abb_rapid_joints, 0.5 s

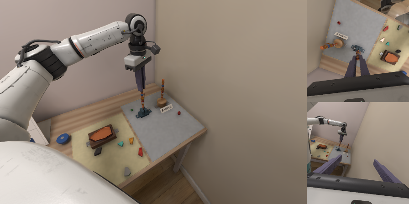R joints -5 71 82 120 -49 94 -17, 278 -335 488, 67 66 -34, 74 -62 26, 128. L joints 93 48 -79 83 -90 103 -55, 521 302 197, 0 0 -100, -100 0 0, 13. Torso joints 347. Base. Head 28 43. Camera 143 38 520, 65 34 -68, 46 -89 0
T_ROB_R: MoveAbsJ [-4.9,70.5,82.5,120.0,-49.2,94.5,-16.6], vmax, fine, tool0;
T_ROB_R: g_MoveTo 128.0;
T_ROB_L: MoveAbsJ [92.8,47.6,-78.5,83.1,-89.7,103.5,-54.5], vmax, fine, tool0;
T_ROB_L: g_MoveTo 13.1;
Set_torso [347.1];
Set_base [0.0,0.0,0.0];
Set_head [27.6,42.6];

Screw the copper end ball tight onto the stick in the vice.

T_ROB_R: MoveAbsJ [-4.9,71.0,82.4,119.7,-49.2,94.3,-16.5], vmax, fine, tool0;
T_ROB_L: MoveAbsJ [94.0,47.9,-80.3,83.2,-88.8,102.5,-114.6], vmax, fine, tool0;
T_ROB_L: g_MoveTo 9.0;
Set_torso [344.9];
Set_base [0.1,0.0,0.0];
